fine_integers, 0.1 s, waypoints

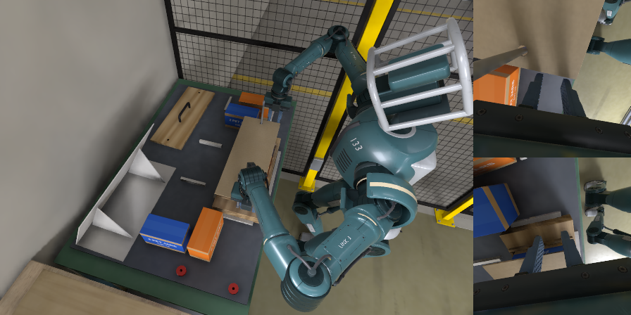R 391 -223 146, 1 8 -100, -100 1 -1, 30. L 392 222 148, 2 -8 -100, -100 0 -2, 30. Base. Camera 322 648 985, 16 -59 -79, -96 -28 1
39081,-22328,14612,-21674,21773,767,2974,39189,22216,14815,21869,-21938,1108,3044,0,0,0

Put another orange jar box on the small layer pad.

39091,-22318,14869,-21674,21771,762,2974,39170,22265,15061,21872,-21935,1107,3044,8,-15,8
